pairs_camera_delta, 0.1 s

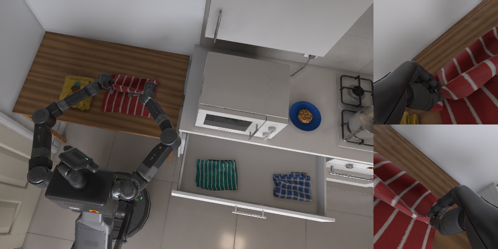R -248 -219 1763, -8 17 98, 9 -98 18, 0, tips 12 39 124, 23 49 125, 5 55 126, -10 43 56, -22 42 51. L -499 -264 1764, 3 19 98, -24 95 -18, 0, tips 15 -40 124, 21 -53 126, 3 -52 126, -13 -47 122, -28 -49 109. Base. Camera 2441, 5 -34 -94

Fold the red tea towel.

R: position x=-9 y=+20 z=-5 rotation rx=-5.6 ry=+0.2 rz=-0.6 thumb thumb_x=+8 thumb_y=+37 thumb_z=-20 index index_x=-5 index_y=-17 index_z=-9 middle middle_x=+0 middle_y=-19 middle_z=-11 ring ring_x=+0 ring_y=+0 ring_z=+0 little little_x=+0 little_y=+0 little_z=+0 | L: position x=-6 y=+21 z=-5 rotation rx=-5.2 ry=-2.1 rz=+0.5 thumb thumb_x=+6 thumb_y=-36 thumb_z=-20 index index_x=-1 index_y=+22 index_z=-11 middle middle_x=+2 middle_y=+11 middle_z=-7 ring ring_x=+0 ring_y=+0 ring_z=+0 little little_x=+0 little_y=+0 little_z=+0 | base forward=+0 left=+0 turn_left=+0.0
